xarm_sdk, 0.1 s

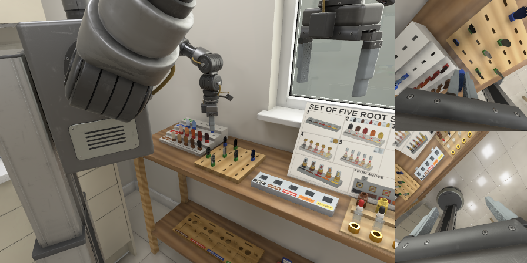R 430 -324 471, 0 0 -100, 0 -100 0, 110. L 490 300 136, 0 0 -100, -39 -92 0, 11. Base. Camera 54 -639 584, 33 85 -41, 92 -38 -6
right.set_servo_cartesian([430.4, -323.9, 471.4, -179.9, 0.0, 0.0])
right.set_gripper_position(850)
left.set_servo_cartesian([489.9, 300.3, 135.6, 179.8, 0.0, -22.9])
left.set_gripper_position(83)
base.move(0.0, 0.0, 0.0)

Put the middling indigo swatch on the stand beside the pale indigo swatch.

right.set_servo_cartesian([430.3, -324.4, 471.4, -179.9, 0.0, -0.1])
left.set_servo_cartesian([492.4, 358.6, 140.8, 180.0, 0.1, -34.3])
left.set_gripper_position(0)
